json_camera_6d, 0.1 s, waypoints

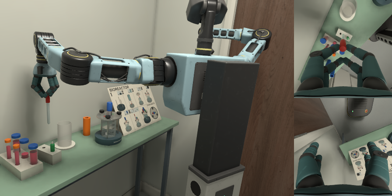R 323 -175 1353, -8 97 24, -86 6 -51, 112, tips 19 -66 131, 19 66 131, -19 66 131, -19 -66 131. L -429 -16 932, -8 97 25, 100 9 0, 11, tips 19 13 130, 19 -14 131, -19 -5 127, -19 6 127. Base. Camera 546, 8 -97 -24
{"right": {"position": [0.323, -0.175, 1.353], "rotation": [0.508, 0.246, -0.825, -0.858, 0.060, -0.511], "gripper": 0.112, "thumb": [0.019, -0.066, 0.131], "index": [0.019, 0.066, 0.131], "middle": [-0.019, 0.066, 0.131], "ring": [-0.019, -0.066, 0.131]}, "left": {"position": [-0.429, -0.016, 0.932], "rotation": [0.018, -0.246, 0.969, 0.996, 0.086, 0.004], "gripper": 0.011, "thumb": [0.019, 0.013, 0.130], "index": [0.019, -0.014, 0.131], "middle": [-0.019, -0.005, 0.127], "ring": [-0.019, 0.006, 0.127]}, "base": [0.000, 0.000, 0.000]}

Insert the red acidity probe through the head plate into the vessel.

{"right": {"position": [0.324, -0.174, 1.353], "rotation": [0.508, 0.248, -0.825, -0.858, 0.059, -0.511], "gripper": 0.112, "thumb": [0.019, -0.066, 0.131], "index": [0.019, 0.066, 0.131], "middle": [-0.019, 0.066, 0.131], "ring": [-0.019, -0.066, 0.131]}, "left": {"position": [-0.361, -0.050, 0.986], "rotation": [0.222, -0.224, 0.949, 0.972, 0.126, -0.198], "gripper": 0.000, "thumb": [0.019, -0.002, 0.123], "index": [0.019, 0.011, 0.118], "middle": [-0.019, 0.009, 0.119], "ring": [-0.019, -0.008, 0.119]}, "base": [0.000, -0.001, -0.001]}
